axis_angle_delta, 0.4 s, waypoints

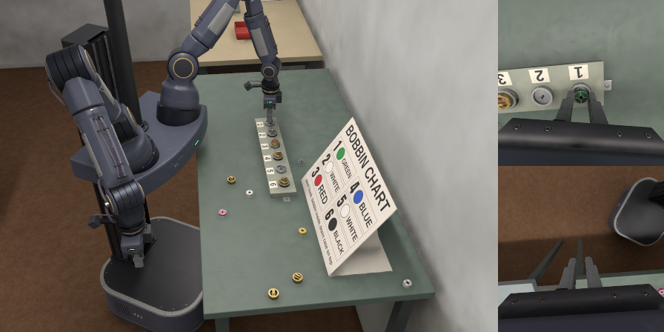R 308 -481 163, 0 0 -100, -50 86 0, 15. L 316 401 57, 0 0 -100, -35 94 0, 23. Base. Camera 889 -1094 1155, -31 70 -65, 91 41 0

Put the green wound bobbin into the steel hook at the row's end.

right position: 0.0 0.0 0.0
left position: 0.1 0.0 -0.8; gripper: 3.5
base: 0.0 0.0 0.0
